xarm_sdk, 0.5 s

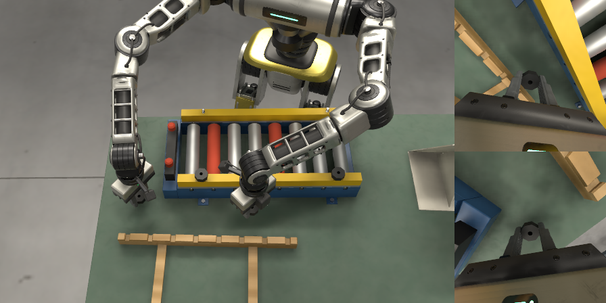R 583 -246 31, 0 0 -100, 96 -29 0, 32. L 531 63 78, 0 0 -100, -88 47 0, 32. Base. Camera 1064 203 1204, -50 -20 -84, -35 94 -1
right.set_servo_cartesian([582.6, -245.5, 30.9, 179.9, 0.1, 73.3])
right.set_gripper_position(251)
left.set_servo_cartesian([531.2, 63.0, 78.3, -179.9, -0.1, -117.8])
left.set_gripper_position(251)
base.move(0.0, 0.0, 0.0)

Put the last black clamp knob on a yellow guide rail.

right.set_servo_cartesian([582.9, -245.2, 124.1, 179.9, 0.0, 73.3])
right.set_gripper_position(0)
left.set_servo_cartesian([531.6, 63.3, 157.6, -180.0, -0.2, -117.8])
left.set_gripper_position(1)
